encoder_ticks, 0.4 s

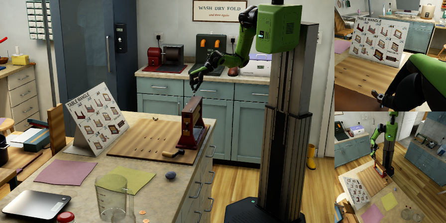R joints -26 30 138 -66 79, 390 -243 246, 39 34 -86, 71 -70 5, 0, tips 17 40 124, 16 53 125, 7 45 63, -10 43 56. Torso joints 941. Base. Camera 1689 1493 889, -51 -79 -34, -84 54 -1
1753,2386,3614,1300,2947,0,17,40,124,16,53,125,7,45,63,-10,43,56,941,0,0,2048

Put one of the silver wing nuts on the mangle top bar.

1738,2404,3606,1349,2925,0,22,56,117,19,38,119,7,45,63,-10,43,56,941,0,0,2048
